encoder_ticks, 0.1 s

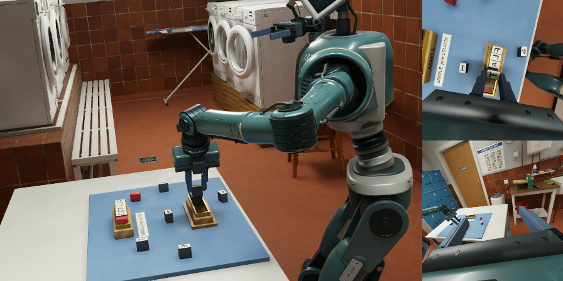R joints 7 44 69 133 -67 89 -6, 294 -355 407, 78 62 -9, 62 -79 0, 110. L joints 71 79 -78 118 -85 67 -31, 401 286 100, 15 -35 -93, -92 -39 0, 27. Torso joints 411. Base. Camera 21 1641 617, 23 -93 -27, -97 -22 -8
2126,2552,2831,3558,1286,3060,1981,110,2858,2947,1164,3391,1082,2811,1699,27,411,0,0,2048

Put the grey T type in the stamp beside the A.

2126,2552,2832,3558,1286,3060,1981,110,2844,2948,1157,3393,1070,2793,1699,1,411,0,0,2048
